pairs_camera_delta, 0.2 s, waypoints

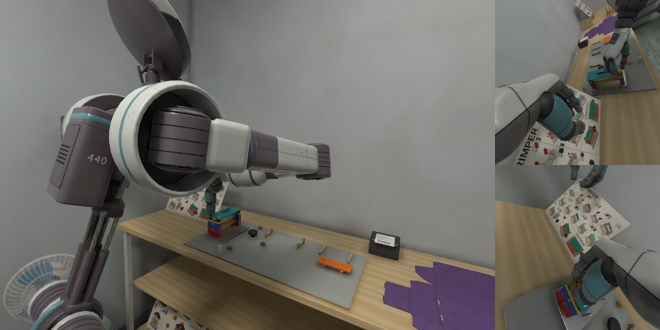R -183 228 1244, -5 99 17, -10 -17 98, 15, tips 21 40 152, 33 76 154, 9 75 154. L -355 46 1451, -4 99 14, -100 -4 5, 20, tips 21 -38 153, 30 -79 155, 6 -78 154. Camera 550, 4 -99 -14

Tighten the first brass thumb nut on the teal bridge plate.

R: position x=-1 y=+0 z=+0 rotation rx=-0.7 ry=+18.9 rz=+2.5 grip=-15 thumb thumb_x=+4 thumb_y=+23 thumb_z=-8 index index_x=-2 index_y=-12 index_z=-4 middle middle_x=+0 middle_y=-11 middle_z=-5 | L: position x=+0 y=+0 z=+0 rotation rx=+0.0 ry=+0.1 rz=+0.0 grip=+1 thumb thumb_x=+0 thumb_y=+0 thumb_z=+0 index index_x=+0 index_y=+0 index_z=+0 middle middle_x=+0 middle_y=+0 middle_z=+0
